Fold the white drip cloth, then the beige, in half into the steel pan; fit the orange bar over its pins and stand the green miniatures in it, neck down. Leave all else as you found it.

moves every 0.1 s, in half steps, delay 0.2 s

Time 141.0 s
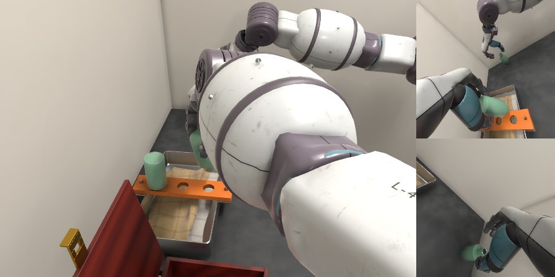C535 R510624499512592536404501529065t522515653i530601655m505601654e640591464 L494609407477597507518512402039t521475653i530413655m506417654e539544267

L457526509484514525500t502480496
L466524505488508518500t502477495i499515496m500507498
L479512506494506510500t502474494i499517495m500508497
L490504501t502476495i499516496m501507498
Lt501481496i499512497m501505498
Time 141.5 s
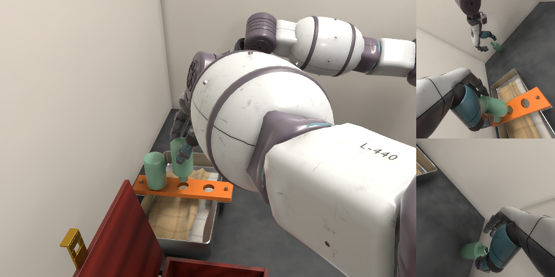C535 R510627501512591540404501528065t522515653i530601655m505601654e641592463 L483614409458591498505501400039t521474653i530413655m505417654e538543276

hold
hold
R502518508502500499500 L500506500499498496500i500513497
R506536515 L500510500500498492500e500496508
R507550519 L501512502
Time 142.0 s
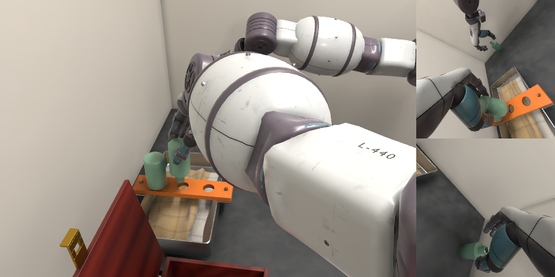C535 R510628501512591541404500528065t522515653i530601655m505601654e641592463 L483615409458591498505500400040t521475653i530413655m506417654e538543277

R508546521501500502500t500502500i500498500m500499500 L499508502499500496500
R507540517t500506500i500495500m500495500 L500512500
R506530515i500495500 L499512498
R502514508i500495500m500495500 L500514500
Rt500503500i500495500m500495500 L500518500
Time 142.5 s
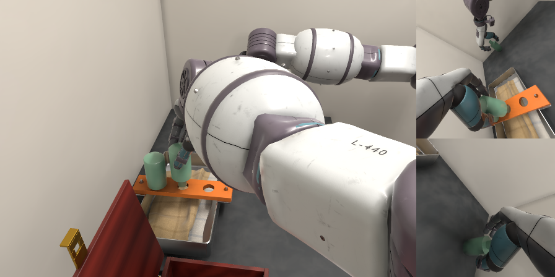C535 R512639506512590541404500528059t522519653i530597655m505598654e643594462 L483618409461592498505499400040t521475653i530413655m506417654e538543279

Rt500503500i500495500m500495500 L502524499
Rt500503500i500495500m500495500 L499524498
Rt499503500i500495500m500495500 L498524501
Rt499504500i500495500m500495500 L500522500
Rt500499500i500499500m500495500 L500514500
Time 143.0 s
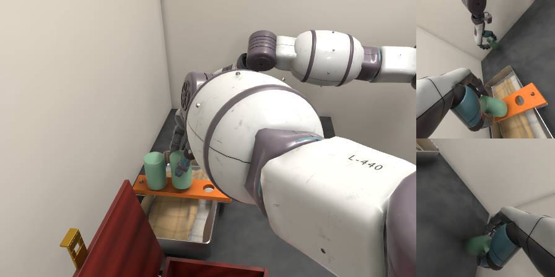C535 R512640506512590541404500528047t522523653i530590655m506590654e643595462 L483624409461592498505500400040t521475653i530413655m506417654e539546279

Rm500495500
Rm500495500 Lt503480496i499514497m500506498
Rt500506499i500496499m500500499 Lt503481496i499513497
Rt501518498i500489498m500498499
Rt502527495i500484496m501494498
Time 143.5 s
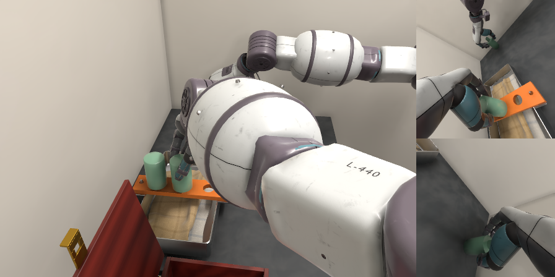C535 R512640506512590541404500528044t522522653i530588655m505584655e643595462 L483626409461592498505500400040t521474653i530413655m506416654e539548280

Rt502527494i500482496m501492498 Lt503479495i500515496
Rt502524494m501490497 Lt502480496i500514497
R498496501498500501500t501519496i499486497m500492498 Lt502486498i500510498m500504499
R498476501494500502500 Lt500495500i499503500m500501500
R501454502487500506500m500493498 Lt500501500i499500500m500499500
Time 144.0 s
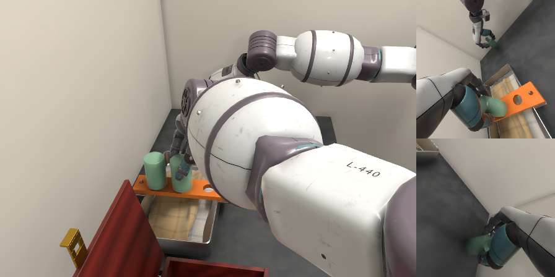C535 R512640506512590541404500528039t521526653i531587655m506585654e643595462 L483626409461592498505500400039t521474653i530413655m506416654e539548280

R503430495477502508500t502521496i499485497 Li500499500
R506422484472502510500t502524495i499484496m500492497 Lm500499500
R511432464468502511500t502526494i499482495m501491497 Lt500501500i500499500
R517454448464502512500t503528493i499481495 L500498500t500503500i500497500m500497500
R520470435462504512500 L502480499t501507500i500493500m500491500
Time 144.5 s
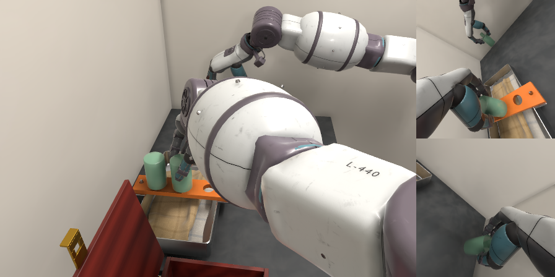C535 R512626503506597525404498529039t521526653i530586655m505584654e644592465 L483626409461592498505500400043t521476653i530411655m505414654e539548280

R521476430462504512500m500491497 L504456501502500499500t501501500i500498500m500494500e493474489
R522476428462502514500e533524493 L510434499505496495500t500501500i500498500m500495500e492464484
R522478428462502512500 L517434495507492488500t500503500i500496500m500494500
R522478428462504512500 L519448495513488480500t500505500i500495500m500494500
R522482428462504512500 L523474494516484475500t500503500
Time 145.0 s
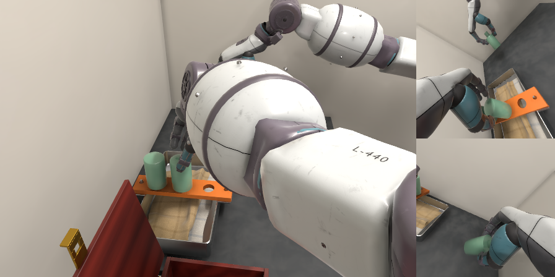C535 R517618485494600493405497532039t521526653i529586655m505584654e652597464 L484616409464593499507502400054t521480653i530406655m505406655e538544277

R520484428462502512500 L520490491520482472500
R518480429460502515500 L521488492520482472500
R520480426460502515500 L520488491520482472500
R522482428462502512500 L525488491520482472500
R522480428462502512500 L524490489520482472500
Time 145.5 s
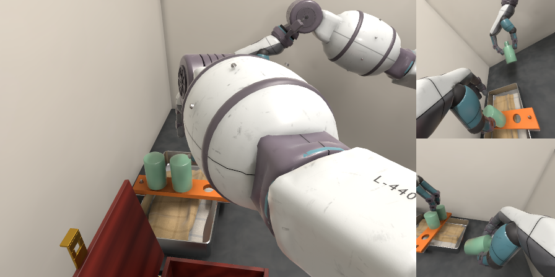C535 R522612463480588458407496536039t521526653i529586655m505584654e662608457 L491609408487599511525514404062t521484653i530401655m505401655e539546268

R520482428462502512500 L522488490520482474500e507516465
R520484426462502512500 L525492491520482472500
R520484426462502512500 L522490490520482472500
R522482426462502514500 L525488491520484472500
R520484428464502514500 L524492489520482474500
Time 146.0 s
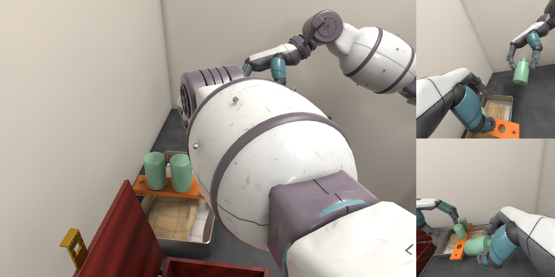C535 R527607445471569434408498539039t521526653i529586655m505584654e667617447 L498607406507596526544521412062t521484653i530401655m505401655e541550261

R519488437468502511500 L527492491520482472500
R514490451473502509500 L524492489520482472500
R507494465483500507500 L525490491520482472500
R505496480488500503500 L524494489520482472500
R502498491 L525494491520484474500
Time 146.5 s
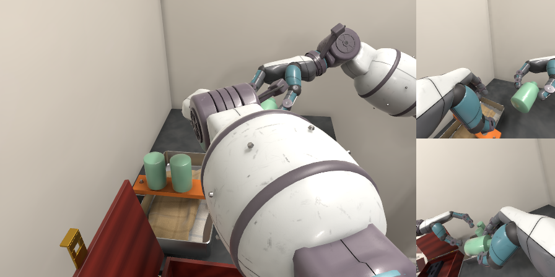C535 R531602428463546419409499541039t521526653i529586655m505584654e674627432 L505604404524586545562522425062t521484653i530401655m505401655e545557252

L527494491520484474500e520526468
L527494491520482472500e520526468
L528492490520482472500
L528496490520482472500
L527494491520482472500
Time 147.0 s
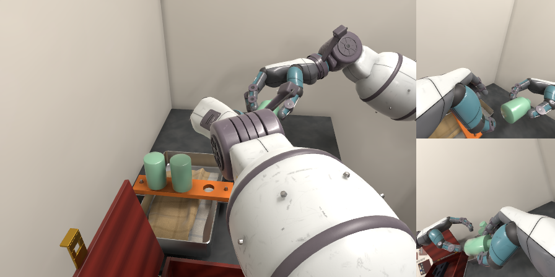C535 R531602426463543418409500541039t521526653i529586655m505584654e675629429 L513600402535568565580515442062t521484653i530401655m505401655e551566242

L529494492520482474500
L529496492518484475500
L521496494515488479500
L514496496511492487500
L510498497508494492500
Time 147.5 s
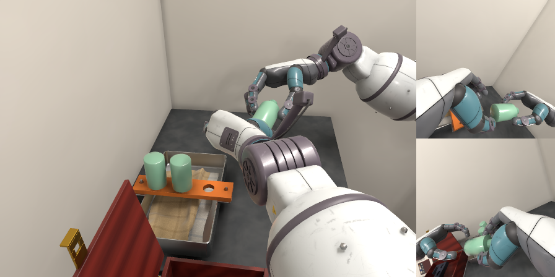C535 R531602426463543418409500541039t521526653i529586655m505584654e675629429 L520598401537547580590503456062t521484653i530401655m505401655e560579236

R500500500 L508500498504496493500
hold
hold
hold
hold
L507512517506500498500
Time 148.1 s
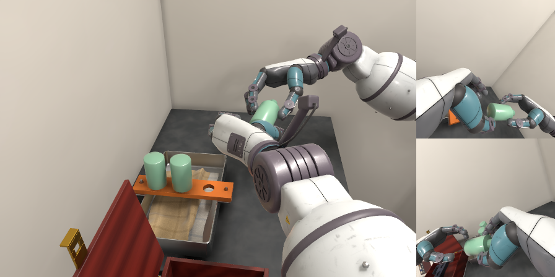C535 R531602426463543418409500541039t521526653i529586655m505584654e675629429 L522597400537543582591500459062t521484653i530401655m505401655e562582235

L513522534509502496500
L520528544507502496500
L520522544504502499500t500497500i500502500m500502500
L518520537t500493500i500505500m500505500
L513512527t500494500i500506500m500505500e504516524
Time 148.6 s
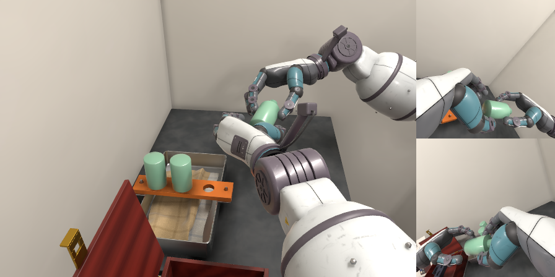C535 R531602426463543418409500541039t521526653i529586655m505584654e675629429 L525601407539538584591500458062t521484653i530401655m505401655e563586240

L508506514t500495500i500506500m500505500
Lt500496500i500506500m500505500
Li500506500m500505500
Lt500496500i500507500m500505500
Lt500501500i500501499m500505500
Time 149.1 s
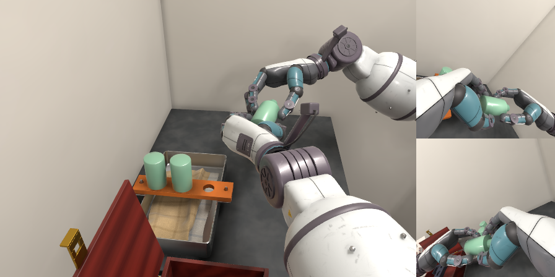C535 R531602426463543418409500541039t521526653i529586655m505584654e675629429 L527603412539538584590500457046t521476653i530410655m505409655e564590245

Li500500499m500505500
Lm500505500
R500500500t502521495i500486496m501494498 Lt500499500m500501500
Rt501507499i500495499m500498499 Lt501489499i500507499m500503499
Rt500499500i500501500m500501500 Lt502479496i499513497m501506497
Lt502472493i499517496m501509497
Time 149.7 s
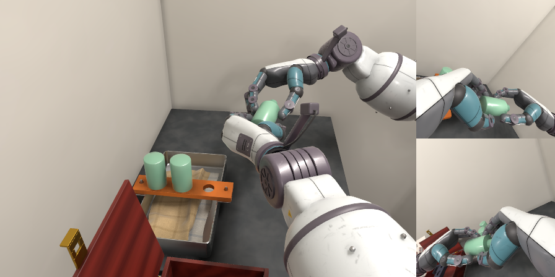C535 R531602426463543418409500541040t521525653i530586655m506584654e675629429 L527603412539538584591500458043t521477653i530411654m505415655e564590245

Ri500501500m500501500
Rt500500499i500501500m500501500 Lt502473494i500518496m500510497
Rt500498500i500503500m500503500
Rt500494500i500508500m500509500
Rt500492500i500509500m500513500
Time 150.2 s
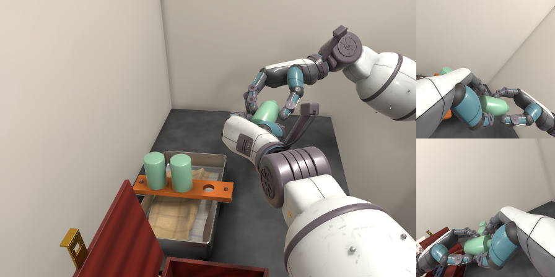C535 R531602426463543418409500541044t521523653i530589655m505587654e675629429 L527603412539538584591500458039t521473653i530412654m505416654e564590245

Ri500507500
Rt501498500m501504500
Rt501501500
R501498504 L499500496
R509490518 L491498482499502502500
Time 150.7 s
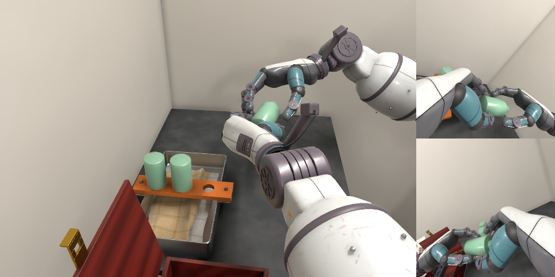C535 R531602426463543418409500541063t521516653i530599655m506599654e675629429 L527603412539538584591500458039t521474653i530412655m505417654e564590245

R520480536502500499500t500499500i500502499m500501500e507492519 L482498470496504507500
R540472549510498497500t500495500i500505499m500505500 L479496475488510518500
R559472551521498492500t500492500i500508500m500508500 L483498490484514525500
R569476542530498488500t500492500i500507500m500507500 L485496500480516528500
R572484529534496487500 L490500501479516528500
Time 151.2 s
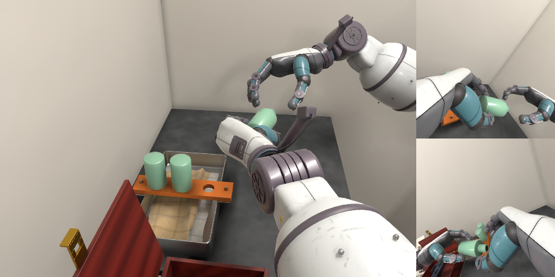C535 R537598434463547420409499541068t521514653i530602654m506602654e677627433 L524604407540546580588506453039t521474653i530412655m505417654e560583241

R567486519532496487500t500498500m500502500 L487496499480518528500
R559486513530496488500 L487498499480518528500
R541492508523498492500 L485498500480516528500
R524496506513498494500 L488500501479516528500
R511500503 L490500501479516528500e475450517
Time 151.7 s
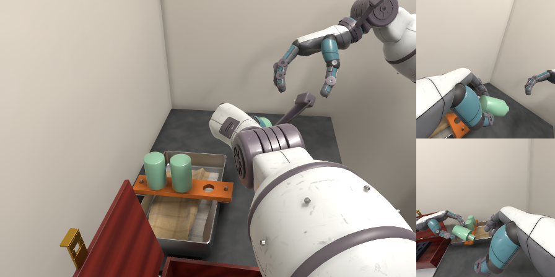C535 R556594441471572437408497539080t521508653i530608654m506608654e692617450 L520605407535570562575519437039t521474653i530412655m505417654e550565245

L490498503480518528500
R500500500 L490498503480518528500
L490500501481516530500
L489500499481516530500
L492500500479516528500
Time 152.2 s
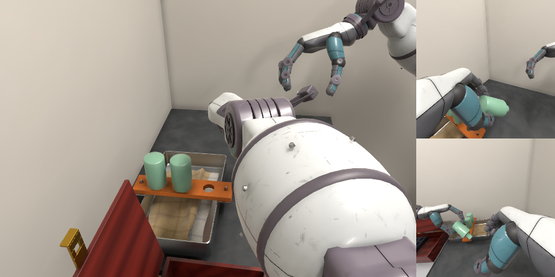C535 R557594441473574438408498538080t521508653i530608654m506608654e693616451 L516606406521587544559524423039t521474653i530412655m505417654e544554249

L492500502479516528500
L492500502480516528500
L492504500480516528500
L490500501480518528500
L492504500479518528500e488462526
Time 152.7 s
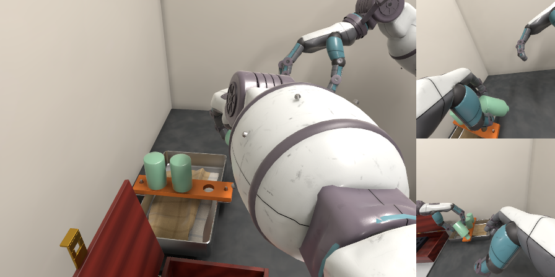C535 R557594441473574438408498538080t521508653i530608654m506608654e693616451 L513607405502597526540523411039t521474653i530412655m505417654e541546255

L492502502480516528500e488464526
L494504502480516528500
L492508500480516528500
L480510503481516530500
L468518504480516528500
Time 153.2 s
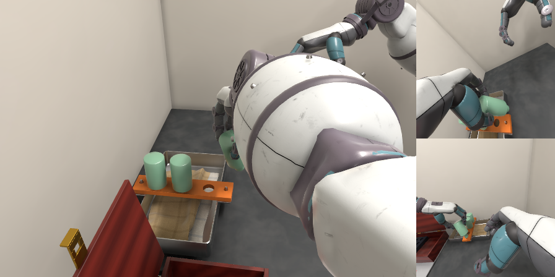C535 R557594441473574438408498538080t521508653i530608654m506608654e693616451 L510609405482598511522515404039t521474653i530412655m505417654e539540260

L459526509480516526500
L455526510483514523500
L467522509488510518500
L480512503493506512500e498492517
L492502500
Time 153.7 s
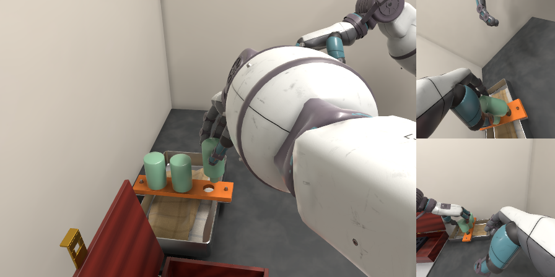C535 R557594441473574438408498538080t521508653i530608654m506608654e693616451 L499615406459591499506502400039t521474653i530412655m505417654e537536270

hold
hold
hold
L498504501499500496500
L498510501500500494500t503473493i499518495m501508497
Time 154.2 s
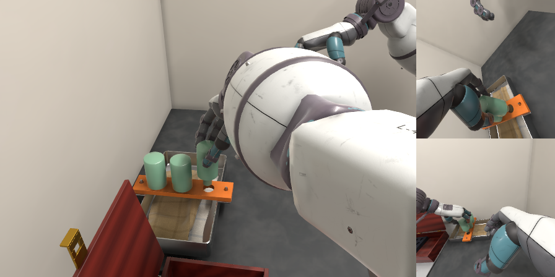C535 R557594441473574438408498538080t521508653i530608654m506608654e693616451 L498615406457590499504501400039t521474653i530412655m505417654e537535271

L498512501500500494500
L499510498
L500508500499500498500
L500512500
L500516500
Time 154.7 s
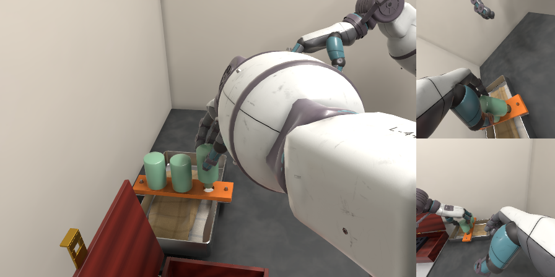C535 R557594441473574438408498538080t521508653i530608654m506608654e693616451 L498617406460592499504500400039t522474653i530412654m506417654e537536272

L500520500
L500524500
L500526500
L500524500
L502520499
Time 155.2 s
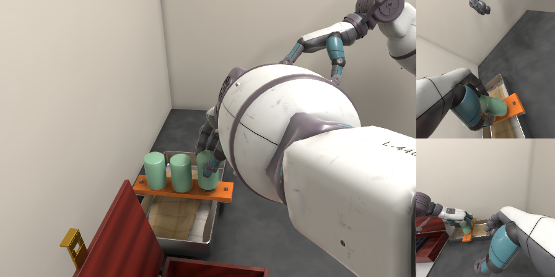C535 R557594441473574438408498538080t521508653i530608654m506608654e693616451 L498623406461592498505500400039t522474653i530412654m506417654e537538273

L502512499
hold
L500504500
hold
Lt501479496i499514497m500506499
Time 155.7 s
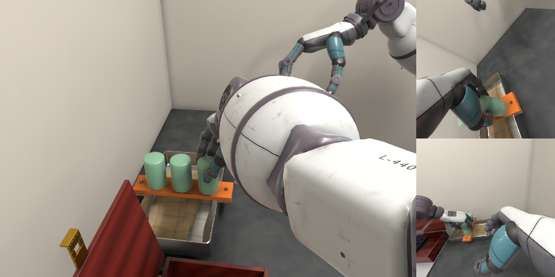C535 R557594441473574438408498538080t521508653i530608654m506608654e693616451 L498626406460592498505500400039t522474653i530412654m506417654e538541273

Lt500493499i500505499m500502499
Lt501500500i500499500m500500499
Lt501501500m500500499
Lm500499500
Lt500501500i500499500
Lt500502500i500497500m500497500
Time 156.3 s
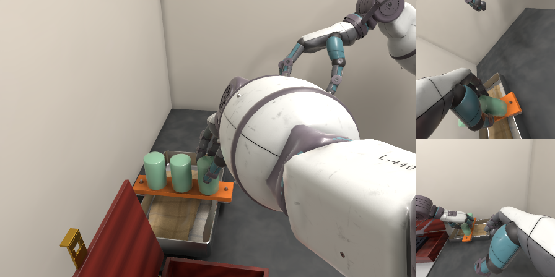C535 R557594441473574438408498538080t521508653i530608654m506608654e693616451 L498626406460592498505500400043t521476653i530411655m505415654e538541273

Lt500506500i500493500m501491500
Lt500507500i500492500m501488500
Lt500504500i500495500m500492500
Lt500501500i500499500
hold
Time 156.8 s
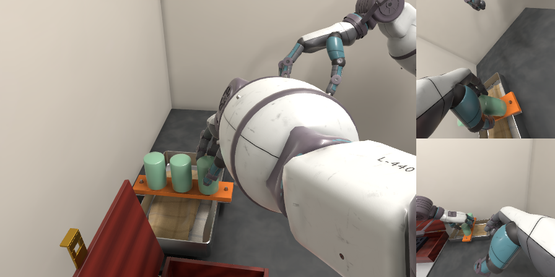C535 R557594441473574438408498538080t521508653i530608654m506608654e693616451 L498626406460592498505500400056t521481653i530404655m506406654e538541273

L500496500
L502482499e498484499
L504462499t500501500i500499500m500498500e495472495
L509440496t500505500i500495500m500495500e494464485
L519430487t500508500i500492500m500492500e495460474
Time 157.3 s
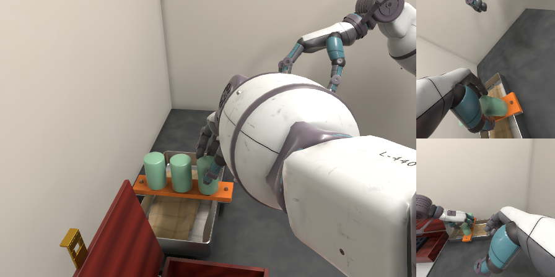C535 R557594441473574438408498538080t521508653i530608654m506608654e693616451 L498624406460592498504500400059t521482653i530403655m506403654e538540273

L533428469t500509500i500491500m500491500e500460454
L544434453e503462441
L545448445e506470436
L543458449e506476445
L530472465e506482461
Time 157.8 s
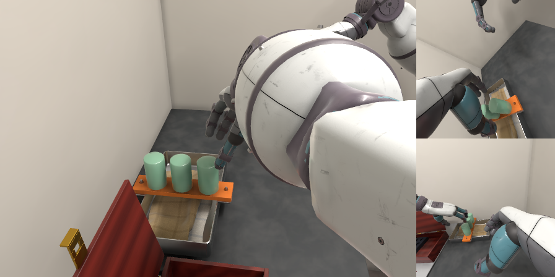C535 R557594441473574438408498538080t521508653i530608654m506608654e693616451 L506606399460592499505501400079t521492653i530392655m505392654e537530264

L518484481
L507494494
hold
L500502500
hold
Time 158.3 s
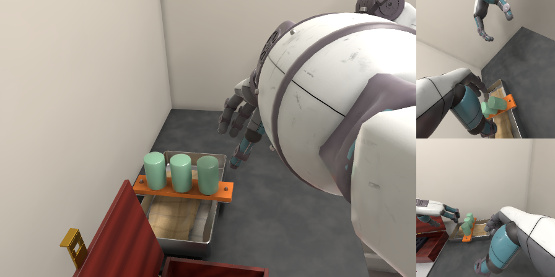C535 R557594441473574438408498538080t521508653i530608654m506608654e693616451 L511601392460592499505500400080t521492653i530392655m505392654e538527255

hold
hold
L500500500
hold
hold
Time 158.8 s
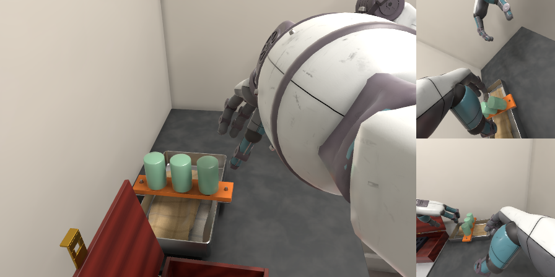C535 R557594441473574438408498538080t521508653i530608654m506608654e693616451 L511601392460592498505500400080t521492653i530392655m505392654e538527255

hold
hold
hold
hold
hold
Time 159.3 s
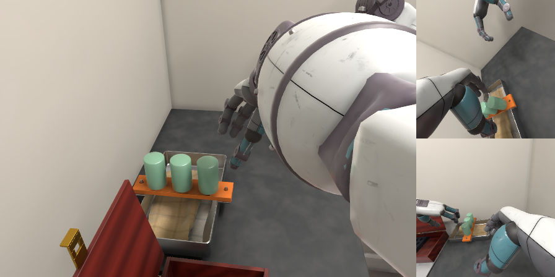C535 R557594441473574438408498538080t521508653i530608654m506608654e693616451 L511601392460592498505500400080t521492653i530392655m505392654e538527255

done
